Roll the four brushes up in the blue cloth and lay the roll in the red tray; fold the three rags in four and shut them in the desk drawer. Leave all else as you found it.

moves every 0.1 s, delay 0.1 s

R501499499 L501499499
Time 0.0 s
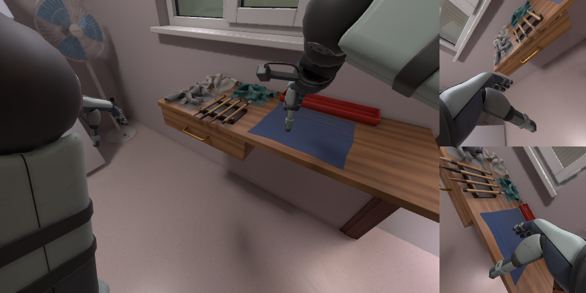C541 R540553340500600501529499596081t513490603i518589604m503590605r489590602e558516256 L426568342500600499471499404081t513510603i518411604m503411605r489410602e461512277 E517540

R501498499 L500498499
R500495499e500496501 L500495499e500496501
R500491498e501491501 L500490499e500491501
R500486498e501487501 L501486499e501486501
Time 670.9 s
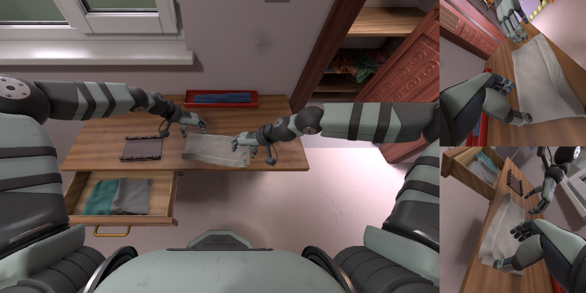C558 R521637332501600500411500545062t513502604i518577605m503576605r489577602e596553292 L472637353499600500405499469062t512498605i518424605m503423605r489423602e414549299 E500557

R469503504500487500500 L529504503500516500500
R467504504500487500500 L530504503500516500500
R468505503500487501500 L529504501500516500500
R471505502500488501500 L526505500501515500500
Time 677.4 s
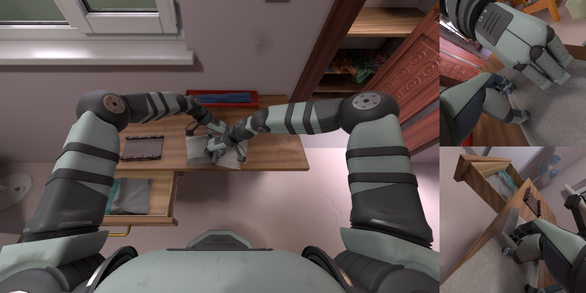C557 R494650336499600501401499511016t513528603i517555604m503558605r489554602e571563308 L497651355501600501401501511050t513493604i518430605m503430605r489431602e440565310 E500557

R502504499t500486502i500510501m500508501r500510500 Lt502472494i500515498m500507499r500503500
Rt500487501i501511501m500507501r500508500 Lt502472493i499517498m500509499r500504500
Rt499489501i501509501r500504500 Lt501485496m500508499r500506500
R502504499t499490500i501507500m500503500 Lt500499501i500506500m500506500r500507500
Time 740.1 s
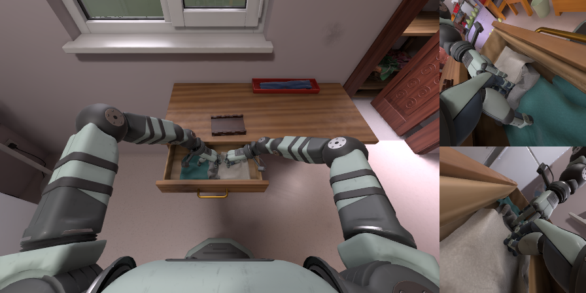C555 R510676346474597500403474500000t512546601i519543605m503540605r489539602e575590305 L485673342486599500401486500068t513502604i517423607m504419605r490419602e436568309 E500555

L497505499i501496498
L496503499i500496498
L495501499i500497498
L493500499i500497498
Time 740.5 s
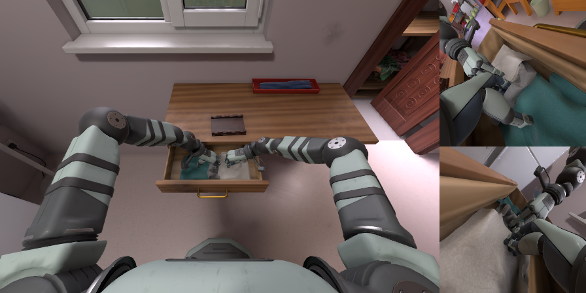C555 R510677346474597500403474500000t512546601i519543605m503540605r489539602e575590305 L484675342487599500401487500068t513502604i517422607m504419605r490419602e436571309 E500555

L491499499i500497498
L490498499i500496498
L489499499i500496498
L489499499i500497498
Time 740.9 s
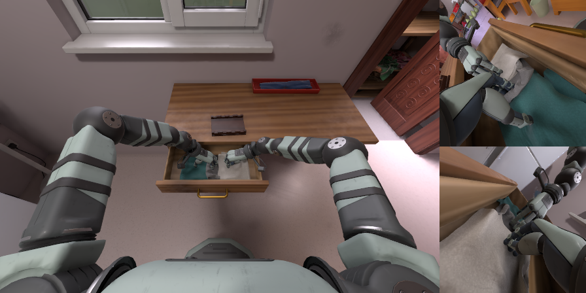C555 R510677346474597500403474500000t512546601i519543605m503540605r489539602e575590305 L481675342487599500401487500068t513502604i517422607m504419605r490419602e434570309 E500555

L490499499i501497498
L491498499i501497498
L491498499i500497498
L491498500i500497498
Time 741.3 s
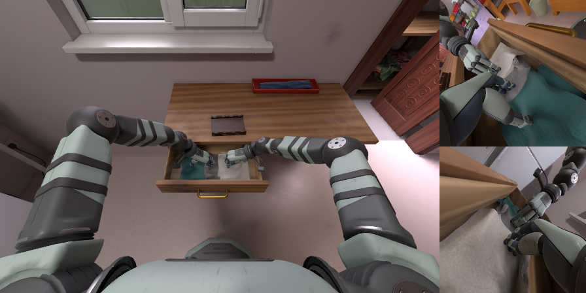C555 R510677346474597500403474500000t512546601i519543605m503540605r489539602e575590305 L476675342487599500401487500068t513502604i518422607m504419605r490419602e431570308 E500555

L491499500i500497498
L491498499i500496498
L491498499i500496498
L490497499i500496498
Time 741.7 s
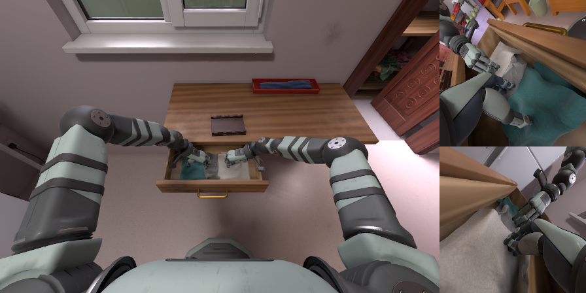C555 R510677346474597500403474500000t512546601i519543605m503540605r489539602e575590305 L473674342487599500401487500068t513502604i517423607m504419605r490419602e429569308 E500555

L490496499i500497498
L490495499i501497498
L491493499i501497498
L492491499i500496498
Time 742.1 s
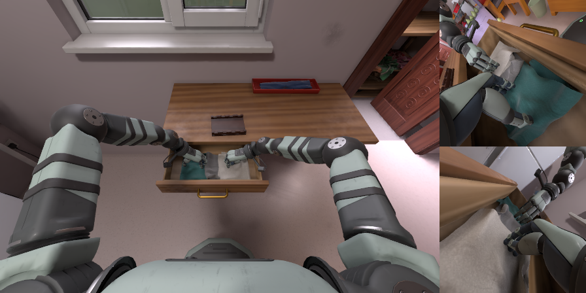C555 R510677346474597500403474500000t512546601i519543605m503540605r489539602e575590305 L468673342487599500401487500068t513502604i517423607m504419605r490419602e426567307 E500555

L493487499i500496498
L494483499i500496498
L496479499i500496498
L497479499i500497498
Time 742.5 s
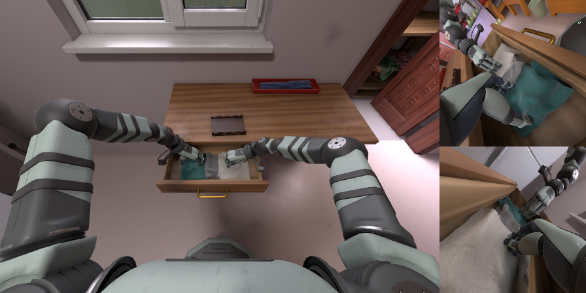C555 R510677346474597500403474500000t512546601i519543605m503540605r489539602e575590305 L466667342487599500401487500068t513502604i517422607m504419605r490419602e424563306 E500555

L499487499i500497498
L500496499i500497498
Li500496498
Li501496498
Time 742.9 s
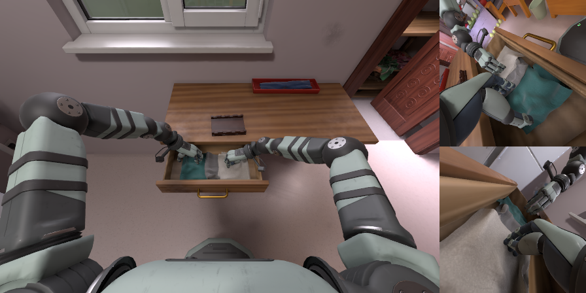C555 R510677346474597500403474500000t512546601i519543605m503540605r489539602e575590305 L465663342487599500401487500068t513502604i517423607m504419605r490419602e422558305 E500555

Li501496498
Li500496498
Li500496498
Li500497498
Li500497498
Li500497498
Li500496498
Li500496498
Li501496498
Li501497498
Li500497498
Li500497498
Li500496498
Li500496498
Li500496498
Li500496498
Li500496498
Li500497498
Li501497498
Li501497498
Li500496498
Li500496498
Li500496498
Li500497498
Li500497498
Li500497498
Li500496498
Li500496498
Li501496498
Li501496498
Li500496498
Li500497498
Li500497498
Li500497498
Li500496498
Li500496498
Li500496498
Li501496498
Li501497498
Li500497498
Li500497498
Li500496498
Li500496498
Li500496498
Li500496498
L500499499i500497498
R500496499e498498500 L500495499i500497498e499499500
R500489499e498491500 L500488499i501497498e499492500
R500480499e499483500 L500480499i501496498e500484500
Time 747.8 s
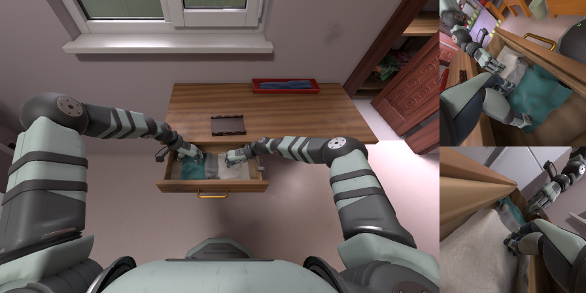C555 R510677346474597500403474500000t512546601i519543605m503540605r489539602e575590305 L465662342486599500401486500068t513502604i517423607m504419605r490419602e422558304 E500555

R500473499e500477500 L500474499i500496498e501478500
R500472499e500476500 L500473499i500496498e501477500
R500476499e498479500 L500476499i500496498e501480501
R500479499t503510495i498491496m501497498r500504500e497481500 L500479499i500497498e501482501
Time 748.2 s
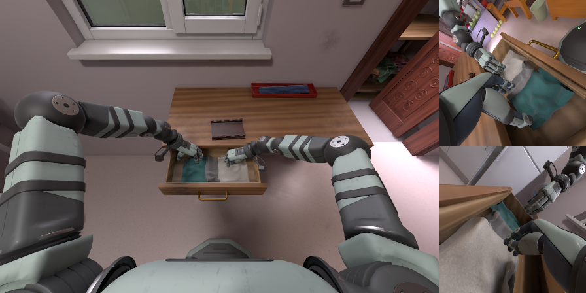C555 R510675346474597500403474500000t512546601i519543605m503540605r489539602e576588305 L465661342487599500401487500068t513502604i517422607m504419605r490419602e422557304 E500555

R500479499t501504498i499495498m500498499e498481500 L500479499i500497498e501481501
R500478499t500498500i499498500m500500499r500503500e498481500 L500479499i500497498e502481501
R500478498t499495500i499499500m500501500e498480500 L500478499i500496498e502481501
R500481498t499496500e497483500 L500480499i500496498e501483501
